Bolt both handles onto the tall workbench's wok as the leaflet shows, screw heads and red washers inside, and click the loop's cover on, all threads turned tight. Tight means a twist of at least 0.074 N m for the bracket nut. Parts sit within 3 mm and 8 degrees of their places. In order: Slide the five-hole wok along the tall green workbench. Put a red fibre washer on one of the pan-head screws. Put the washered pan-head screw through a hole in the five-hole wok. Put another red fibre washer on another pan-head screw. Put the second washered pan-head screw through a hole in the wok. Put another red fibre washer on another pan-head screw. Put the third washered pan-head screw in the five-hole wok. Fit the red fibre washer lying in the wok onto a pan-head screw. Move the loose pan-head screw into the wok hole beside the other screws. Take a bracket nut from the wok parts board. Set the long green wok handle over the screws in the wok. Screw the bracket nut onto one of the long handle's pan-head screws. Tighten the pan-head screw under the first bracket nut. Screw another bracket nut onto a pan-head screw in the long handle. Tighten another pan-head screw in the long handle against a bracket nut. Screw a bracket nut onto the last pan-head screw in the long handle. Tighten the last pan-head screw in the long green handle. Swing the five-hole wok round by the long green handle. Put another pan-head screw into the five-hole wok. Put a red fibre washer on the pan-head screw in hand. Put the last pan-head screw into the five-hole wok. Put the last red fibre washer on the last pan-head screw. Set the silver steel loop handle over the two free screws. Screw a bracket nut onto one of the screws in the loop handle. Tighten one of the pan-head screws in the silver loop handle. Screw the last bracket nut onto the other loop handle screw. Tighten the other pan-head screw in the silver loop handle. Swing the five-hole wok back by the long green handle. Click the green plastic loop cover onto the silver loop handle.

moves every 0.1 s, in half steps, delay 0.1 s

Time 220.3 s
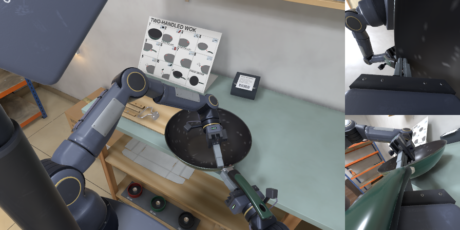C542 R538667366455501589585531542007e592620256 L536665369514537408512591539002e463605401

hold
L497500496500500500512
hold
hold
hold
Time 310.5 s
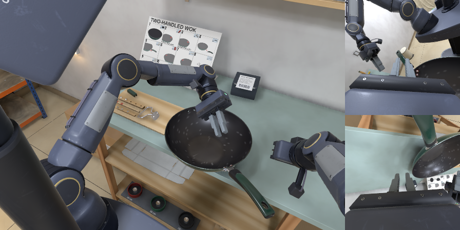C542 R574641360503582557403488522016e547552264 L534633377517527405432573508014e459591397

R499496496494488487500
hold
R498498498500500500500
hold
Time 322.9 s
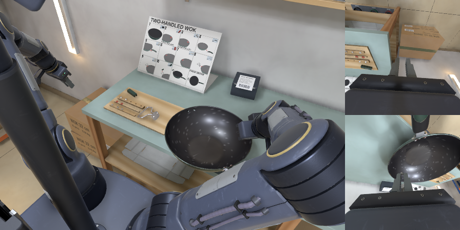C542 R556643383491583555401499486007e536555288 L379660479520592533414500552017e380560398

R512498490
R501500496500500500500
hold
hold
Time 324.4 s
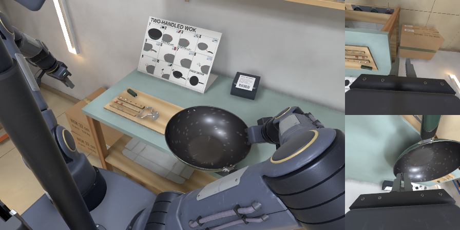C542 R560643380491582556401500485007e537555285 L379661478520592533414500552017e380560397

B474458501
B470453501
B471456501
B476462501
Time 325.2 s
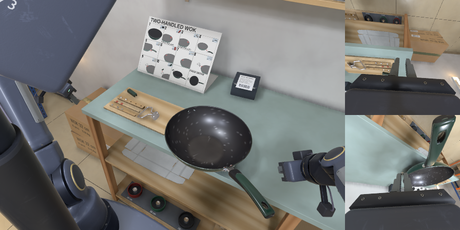C542 R575643351491582557401500485007e551555257 L393660449520592534414500551017e394560369

hold
hold
hold
hold
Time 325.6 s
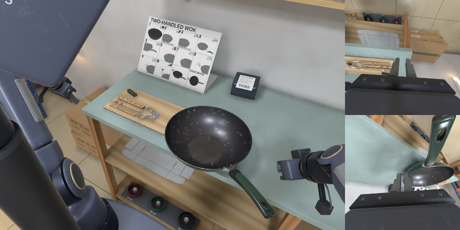C542 R574643352491582557401500485007e551555257 L392660450520592533414500551017e394560369

hold
R498498500504512511500 L529496483489492494497
R499498504510524523500 L563492466478482490500
R499500506514532534500 L593488451469476485500
R497500507513536540500 L604486445463472484500
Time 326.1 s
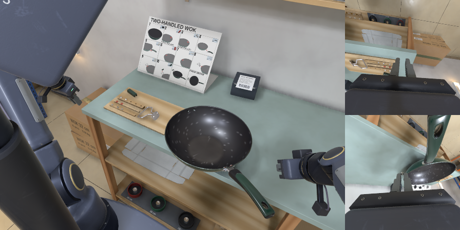C542 R574643353490579560401493493007e552556257 L398660447522594528411507546014e396558368

R496498509514538546500 L611486441459468485500
R496498509514536546500 L611486441457468487500
R497498509515536548500 L613486441455468490500
R497498507513534550500 L613486441456468492500
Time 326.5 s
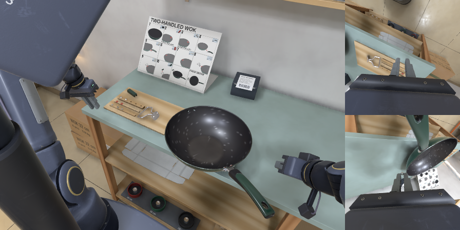C542 R573643355483569571409462516007e556560253 L421657436528596507406526521014e402556368

R497498509512532553500 L611486441456470494500
R496496509512530553500 L613484441454470494500
R497496509512528553500 L614482443455470496500
R497496507510526555500 L612482443455470498500
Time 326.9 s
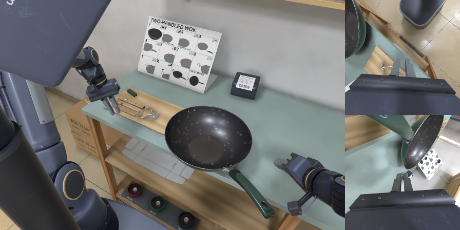C542 R573642357478556580435431530007e563566249 L444655424533593483406532491014e408556371

R497498507510524557500 L611484441454470502500
R495498507508522555500 L609484442454472504500
R495498507508520557500 L613482441454472504500
R495496507508518557500 L612480443454474506500
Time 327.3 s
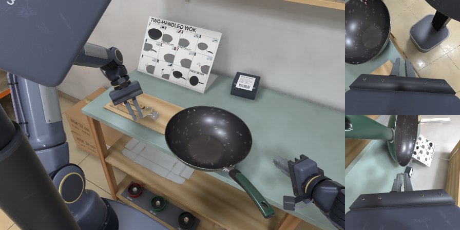C542 R572642359474541587473410534007e569575245 L468651413538584462410523462014e416559377

R497496507507516560500 L610480444453474508500
R497496507507514560500 L610480444451476509500
R496496509507512560500 L610480444451478511500
R497496507507510560500 L612480443451478513500
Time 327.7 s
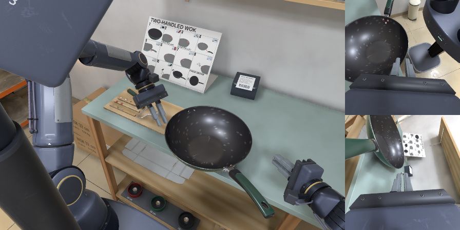C542 R572641361470525592516406530007e575584242 L491648401542571443418502442014e426563383

R497496507507506560500 L610480444452480515500
R495496507505504560500 L606480446452482515500
R495496507505502562500 L610478446452484517500
R497496505505500562500e523550502 L608478446453486519500
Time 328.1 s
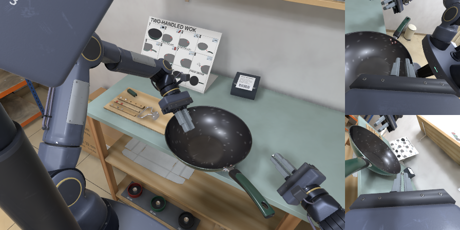C542 R572641362468508594556421526007e580593242 L514644390545553428428472436014e439570388

R497496505505498560500 L606480446453488519500
R495494505505496560500 L599486450455490518500
R495494507505492560500 L578506460464492515500
R497496505505490560500 L552532470477496508500
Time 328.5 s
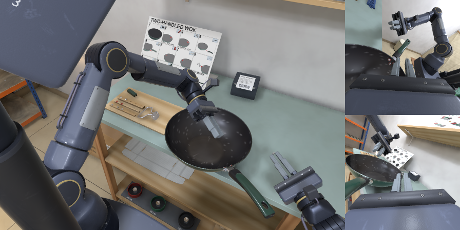C542 R571640364467491594584452525007e584603243 L536640380545533417439443445014e454579391

R495498505504488558500 L525558479489498504500
R495502505504488554500 L510572486
R492512503503490540500 L500576490
R490528500503494526500 L500570490
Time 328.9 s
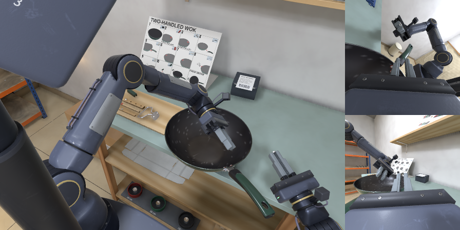C542 R571640365467475591594489531007e588611246 L544650375545525414443434451014e462589394

R487542496 L499550492
R487552496 L497530496
R487554494 L496512499
R487554494
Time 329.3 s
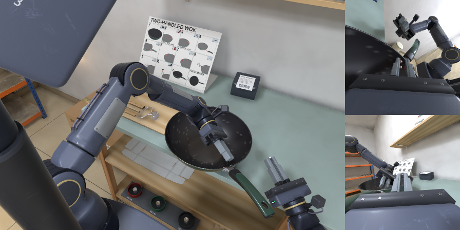C542 R570648364468470590594500534007e590620248 L544661373545525414443434450014e465596396

R489542496
R491530497 L498500500
R494516499
hold
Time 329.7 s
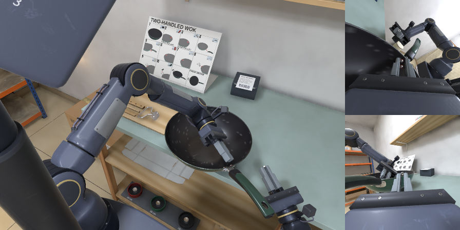C542 R568658364468470590594500534007e591628249 L544662374545525415443435450014e465596396

hold
L498498498
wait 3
L498496498
hold
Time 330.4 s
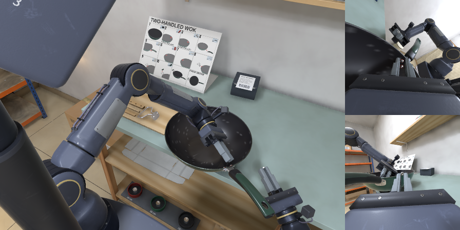C542 R568659364468470590594500534007e591628249 L545662374545526415443434450014e465596396

L498498498
hold
hold
R485506497
R472516493498498500500e496522491
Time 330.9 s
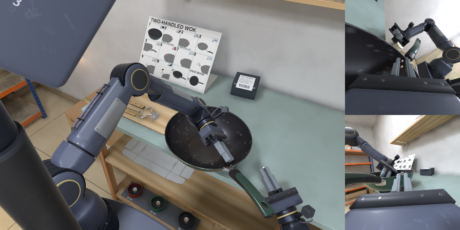C542 R568659364468470590594499534007e591628249 L545662373545526415443434450014e465596396

R461524489e497524492
R457528485498498500500e497524492
R455528486497496505500e498522498
R455528486496494509500e497524496
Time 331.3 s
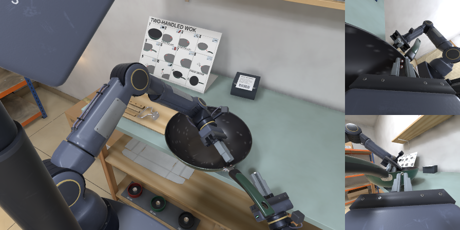C542 R560664361467471590594501535007e590632248 L545662373545526415443435450014e465596396

R457522485493492516500
R459520487492490522500
R462514493492490522500
R467510500493492518500
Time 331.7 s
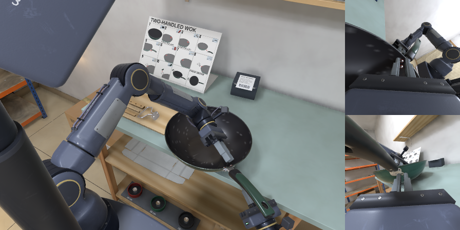C542 R552669359465471589591514540007e590636247 L545662373545526415443434450014e465596396

R475502511496496511500
R482494522497498505500
R487490527
R489490526
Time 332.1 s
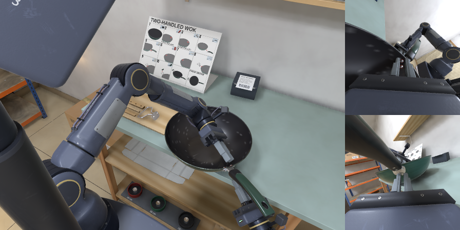C542 R548669362465472589588522542007e590639250 L545662373545526415443434450014e465596396

R490492522
R489492518
R492492514
R496494509
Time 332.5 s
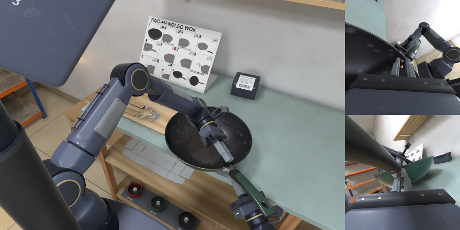C542 R546668366464472589588522542007e591640253 L545662373545526415443434450014e465596396

hold
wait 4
R496500499
hold
hold
